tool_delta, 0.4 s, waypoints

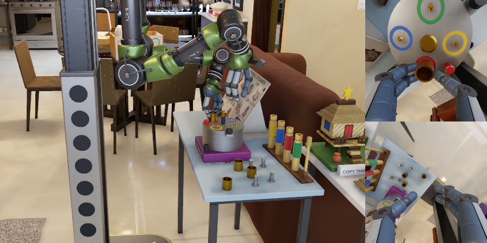R 187 379 1302, 0 100 -1, -64 0 -77, 34, tips 0 -27 145, 12 25 147, -12 25 146. L 132 576 1693, 2 100 4, -61 5 -79, 25, tips 0 20 144, 12 -24 147, -12 -20 146. Base. Camera 1501, 0 34 94, 100 -1 0

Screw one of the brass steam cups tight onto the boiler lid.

R500500500500500500501t500500500i500500501 L504500499499501511485t500477489i500524491m500519493 B500500500
